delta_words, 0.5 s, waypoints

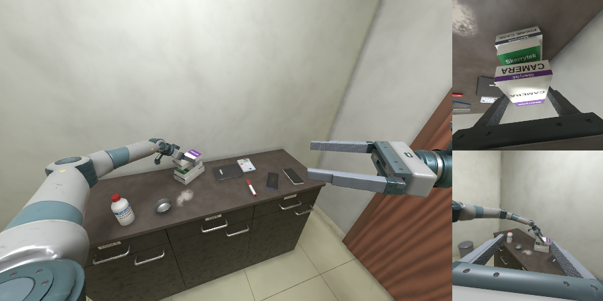R 217 206 308, -86 19 47, 48 -1 88, 128. L -252 551 825, 39 70 60, -80 -6 59, 93. Camera 695, 0 51 86, 100 0 0

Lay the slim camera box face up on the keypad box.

R right 0 tipaway 0 L left 4 down 28 away 3 tipnear 2 ccw 3 tipright 4 close 3
